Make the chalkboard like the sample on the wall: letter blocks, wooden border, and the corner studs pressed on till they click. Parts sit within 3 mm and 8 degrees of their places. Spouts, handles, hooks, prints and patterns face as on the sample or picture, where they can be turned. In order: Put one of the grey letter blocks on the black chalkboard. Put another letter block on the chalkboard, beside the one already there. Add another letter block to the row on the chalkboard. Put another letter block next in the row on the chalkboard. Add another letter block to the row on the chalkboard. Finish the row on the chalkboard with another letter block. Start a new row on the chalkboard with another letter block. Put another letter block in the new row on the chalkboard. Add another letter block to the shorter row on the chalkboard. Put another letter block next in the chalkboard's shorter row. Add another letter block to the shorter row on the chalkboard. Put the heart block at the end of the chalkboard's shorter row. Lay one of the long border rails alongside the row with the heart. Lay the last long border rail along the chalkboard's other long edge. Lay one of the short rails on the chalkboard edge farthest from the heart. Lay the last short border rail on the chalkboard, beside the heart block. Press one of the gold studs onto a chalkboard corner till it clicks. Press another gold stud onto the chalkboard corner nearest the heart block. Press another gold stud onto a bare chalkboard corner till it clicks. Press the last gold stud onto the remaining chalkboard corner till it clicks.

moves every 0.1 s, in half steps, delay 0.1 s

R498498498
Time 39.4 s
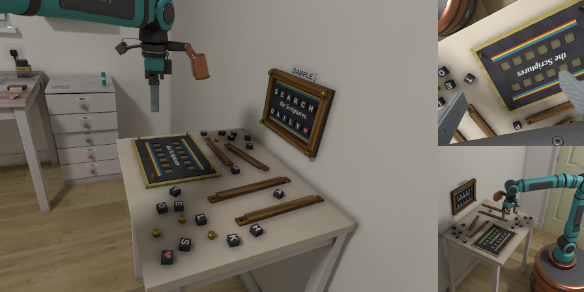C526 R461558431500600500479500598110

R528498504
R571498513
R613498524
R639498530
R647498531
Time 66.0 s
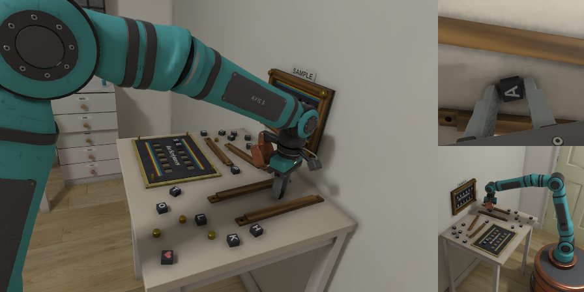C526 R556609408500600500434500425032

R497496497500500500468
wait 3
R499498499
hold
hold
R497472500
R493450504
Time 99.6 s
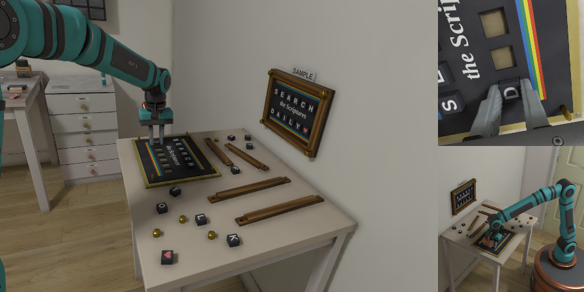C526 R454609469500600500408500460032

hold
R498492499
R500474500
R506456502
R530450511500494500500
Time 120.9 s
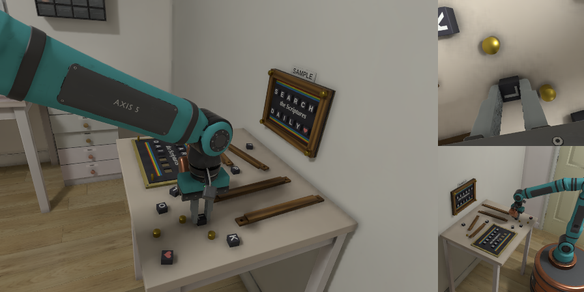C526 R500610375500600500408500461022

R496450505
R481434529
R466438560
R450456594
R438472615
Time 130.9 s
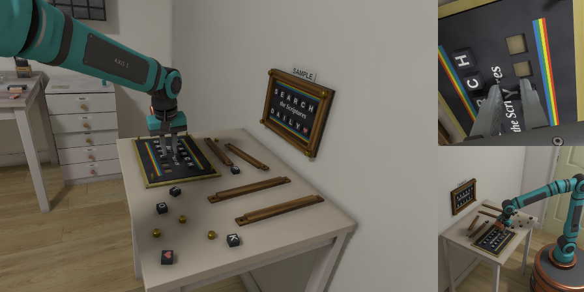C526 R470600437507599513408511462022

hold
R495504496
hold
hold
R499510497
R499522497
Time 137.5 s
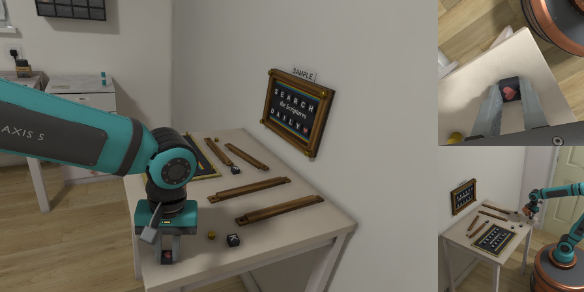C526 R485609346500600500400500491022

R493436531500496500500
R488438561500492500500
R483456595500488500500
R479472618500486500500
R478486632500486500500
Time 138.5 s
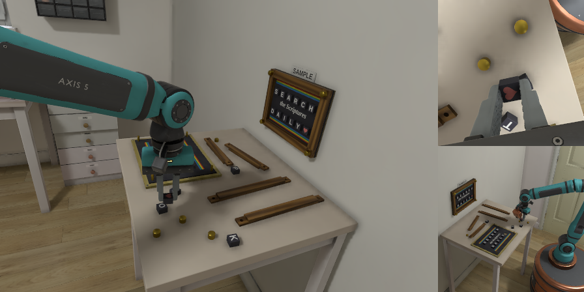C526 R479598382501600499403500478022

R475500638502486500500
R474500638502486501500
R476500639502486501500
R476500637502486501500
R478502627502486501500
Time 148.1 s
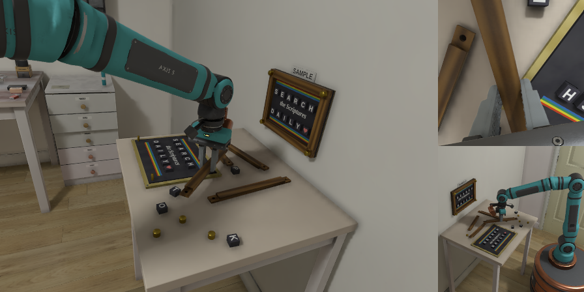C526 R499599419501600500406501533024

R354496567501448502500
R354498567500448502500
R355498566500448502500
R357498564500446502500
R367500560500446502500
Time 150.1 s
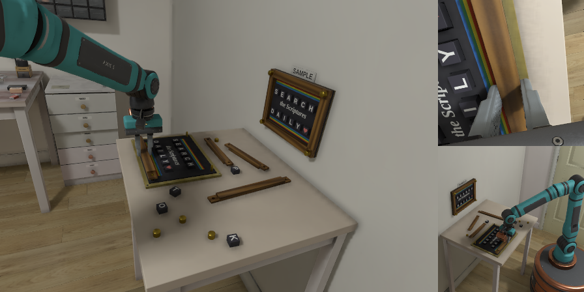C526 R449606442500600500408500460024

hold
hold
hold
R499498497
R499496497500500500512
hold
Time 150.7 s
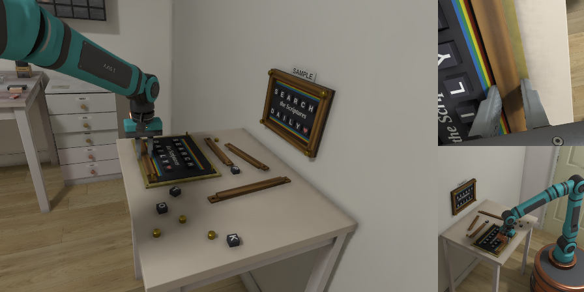C526 R449608442500600500408500460024

hold
hold
R499494497
R499476497
R504458495500502500500
R524452489500516500500
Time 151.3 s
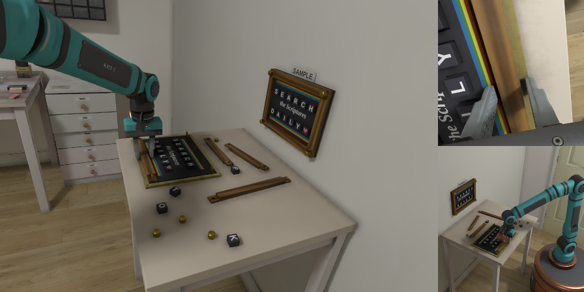C526 R449607442500600500408500460036

R549460482500530500500
R576474473500544500500
R593482468500550500500
R603488462500552500500
R607490461500552500500
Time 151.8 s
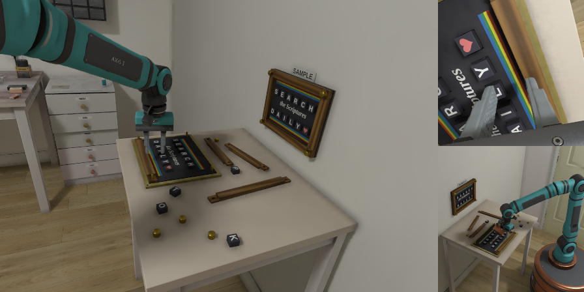C526 R461600438499600500402499481036

R609490460500552498500
R610488461500552498500
R610486461500552498500
R610486461500552498500
R610486461498550498500
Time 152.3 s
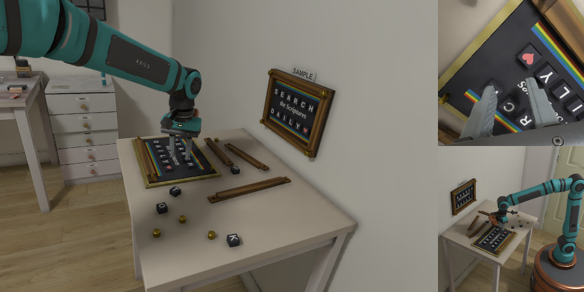C526 R482599431499600501401499516036

R608486461498550498500
R610486461499550498500
R609486462500552500500
R610484462500552500500
R609484462500552500500
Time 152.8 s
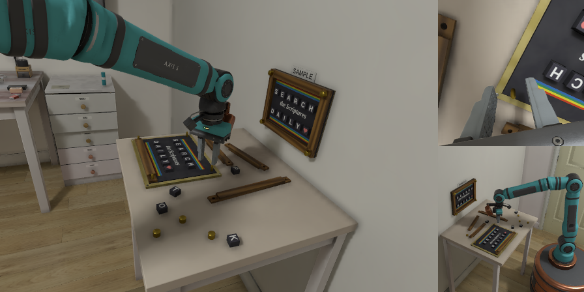C526 R504596424499600500413499549036

R610486461499552498500
R609486459499552498500
R608486461499552498500
R606486463499550499500
R591486469500544497500
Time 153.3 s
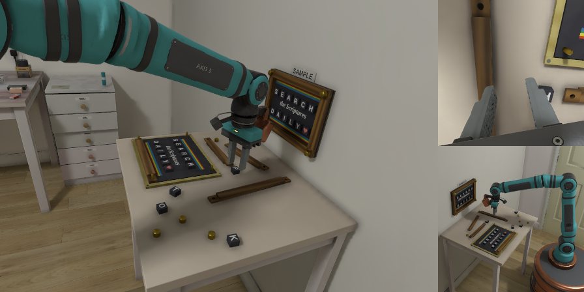C526 R525594417499600500435499576036

R571490475500538497500
R543492484
R521494489500514500500
hold
hold
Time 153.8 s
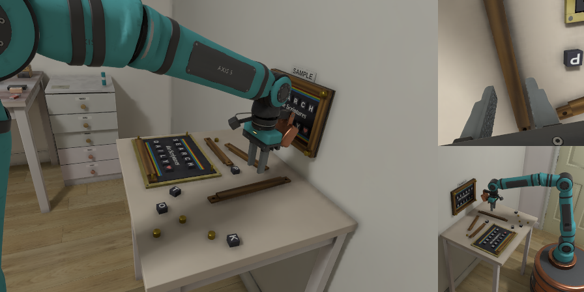C526 R537593413500600500452500588036

hold
R499528497
R501560498
R501588498
R501594498
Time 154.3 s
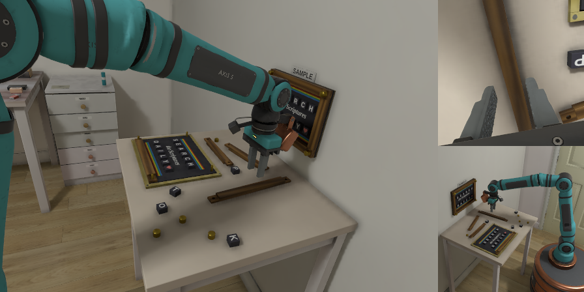C526 R537598413500600500452500588036

R498574499
R496550498
R498524499
hold
R499502497
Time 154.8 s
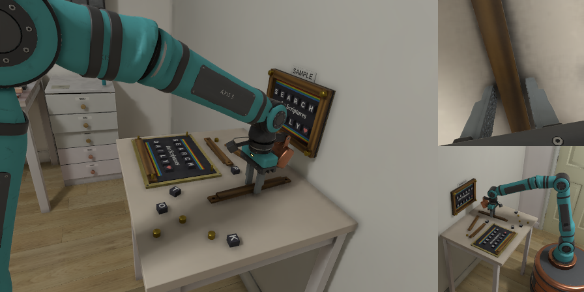C526 R537610413500600500452500588036

R499498497501500498464
hold
hold
R498498499500500500500
hold
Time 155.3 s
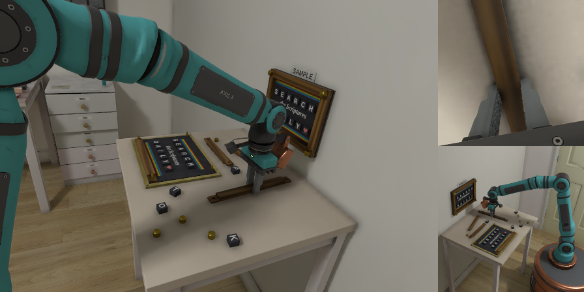C526 R537611413500600500452500588024

hold
hold
R498472499
R496450500500498500500
R484432512500484500500
R472432526500468500500
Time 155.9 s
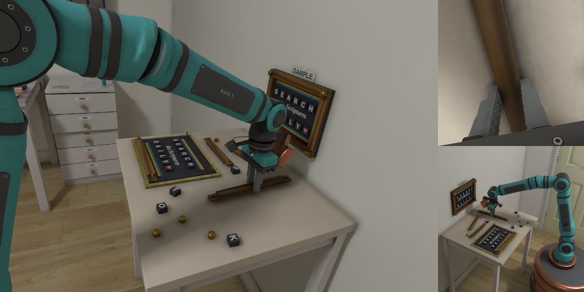C526 R537608413500600500452500588024

R457448545500456500500
R447466554500450500500
R442482560500450500500
R439492561500448500500
R439496561501448501500
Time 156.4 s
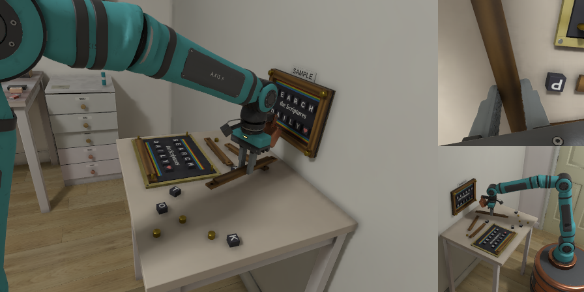C526 R531599420500600499434500575024

R438496562501448501500
R437496563501448502500
R439496563502448499500
R437498562502448499500
R439498561502448499500
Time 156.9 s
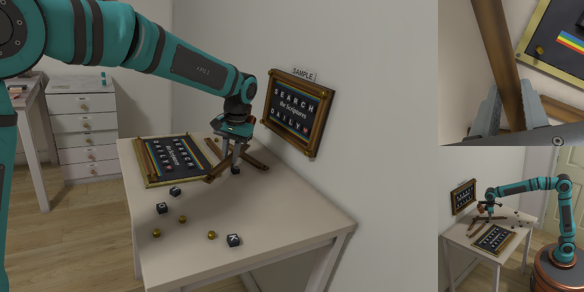C526 R518599434500600499410500544024

R439496562501450502500
R438496562501450502500
R440496563500450502500
R438498562500448500500
R439498561500448500500
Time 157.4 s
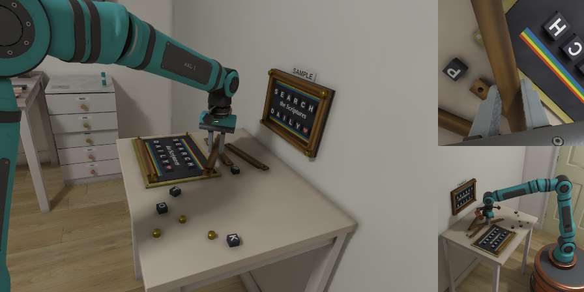C526 R506599446500600500401500511024

R441498561500448500500
R444498556500448500500
R451500549502450500500
R463504536502454500500
R476508523502462500500
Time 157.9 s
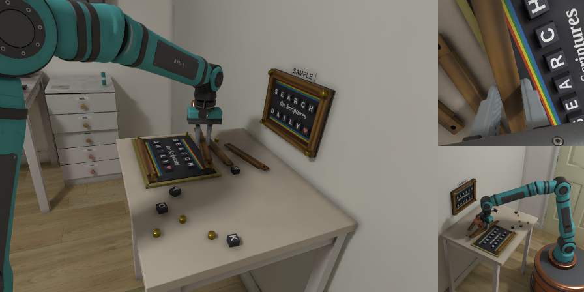C526 R495599458501600499403500476024

hold
R494504504500488500500
hold
R498498499500498500500
R499496497
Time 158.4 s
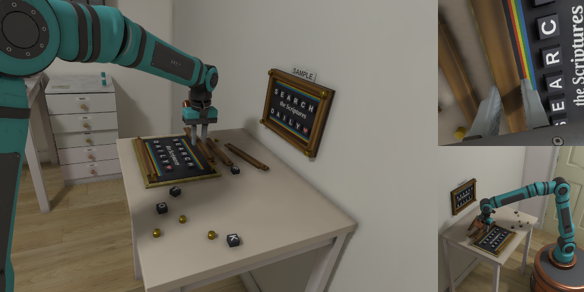C526 R492601461500600500408500460024

hold
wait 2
R499504497
R501514498
R501524498
R501528498
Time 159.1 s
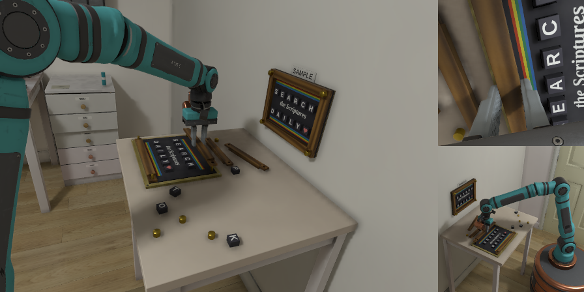C526 R492602461500600500408500460024

R499530497
R499528497
R499520497
R499510497
hold
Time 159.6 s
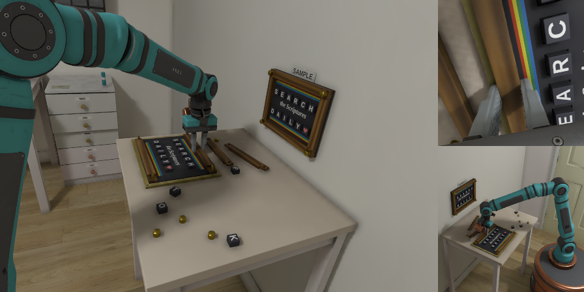C526 R493608461500600500408500460024

hold
hold
R499498497500502500500
R499498497500502500512
hold
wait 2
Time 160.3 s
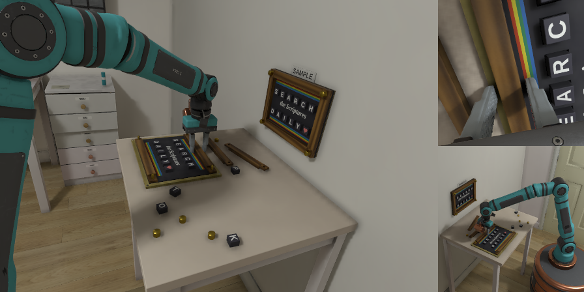C526 R493608461500600500408500461036

R498492499
R500474500
R508454501
R543446512500498500500
R579452523500496500500
R601466533
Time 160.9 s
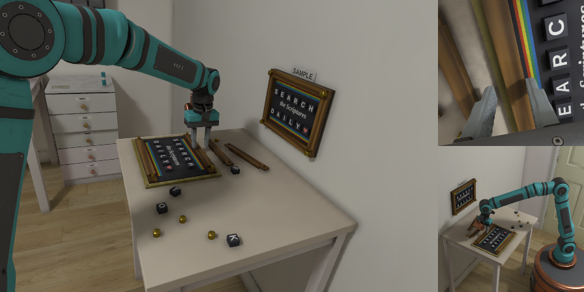C526 R495602462500600500408500460036

R596476531500496500500
R565482520
R533488508
R512492503
R503496499
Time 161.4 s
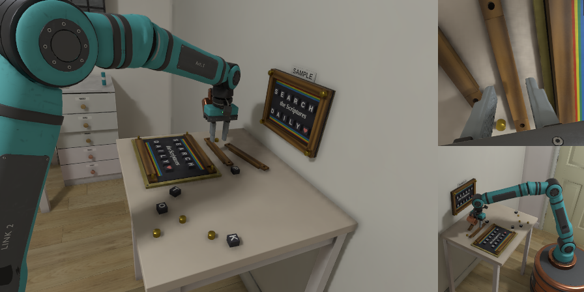C526 R510599467500600500409500458036

hold
hold
R499536497
R498568499
R498580499
R500560500
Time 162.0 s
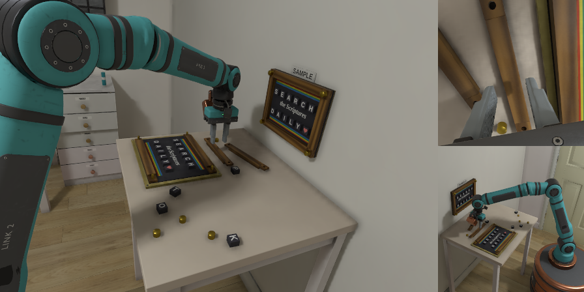C526 R510602467500600500409500458036

R499530497
hold
hold
R499498497500500500464
hold
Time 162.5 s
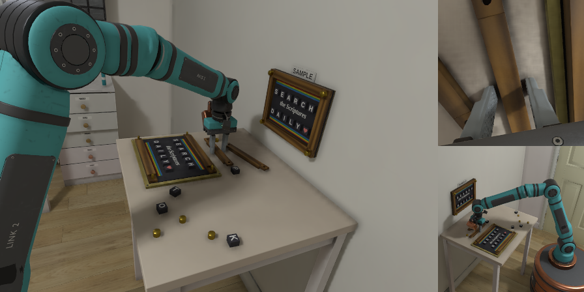C526 R510611467500600500409500458036

hold
hold
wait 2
R498472499
R494450499500496500500
R481432502500484500500
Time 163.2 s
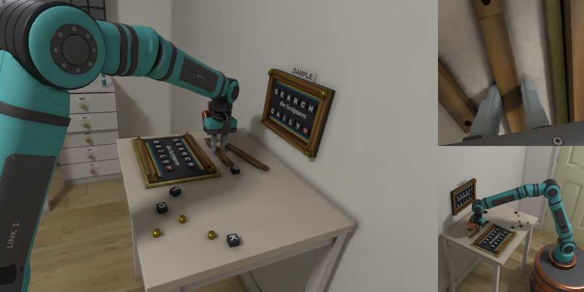C526 R510610467500600500409500458024

R466432506500468500500
R449448513500456500500
R439466517500448500500
R432482519500446500500
R430492518500446500500
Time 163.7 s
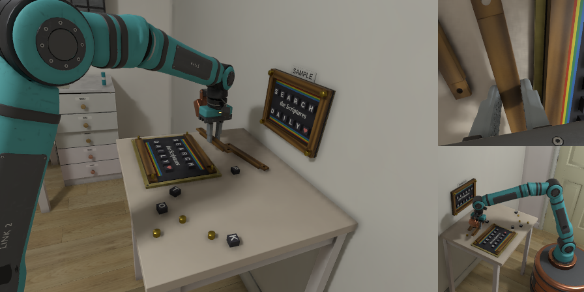C526 R504600469500600500419500441024

R429494519500446500500
R428496519501446501500
R428496518501446502500
R428498517501446502500
R428498518500446500500
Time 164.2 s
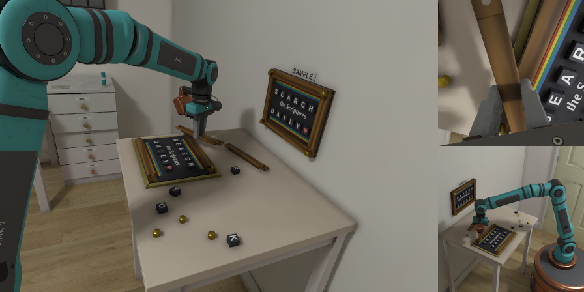C526 R491599473500600500446500416024

R428498519500446500500
R429496517500446500500
R428496518500446500500
R428496517500446500500
R428496519500446500500
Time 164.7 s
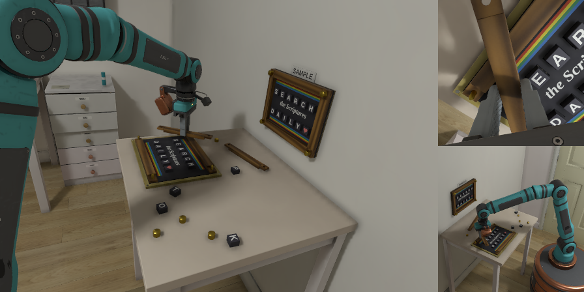C526 R477599477500600500479500402024

R428496518500446500500
R429496518500446502500
R434498515500446502500
R442500515500448502500
R458506509500452500500
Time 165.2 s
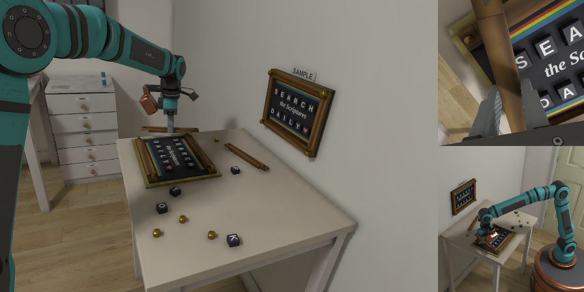C526 R463599481500600500516500401024

R472508506500460500500
R485508502
hold
hold
hold
